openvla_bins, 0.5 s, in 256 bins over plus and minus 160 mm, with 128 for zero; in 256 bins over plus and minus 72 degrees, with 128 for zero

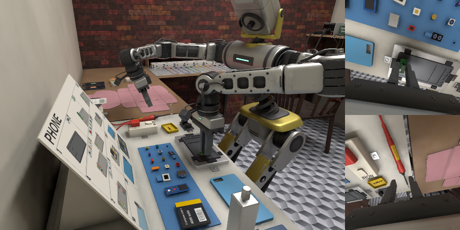R -104 -56 966, 32 83 46, -31 -37 88, 33. L 104 106 692, 1 94 35, -35 -32 88, 17. Base. Camera 409, 0 -92 -39

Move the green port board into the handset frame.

128 128 128 128 128 128 77 129 130 124 128 131 130 36 128 128 128
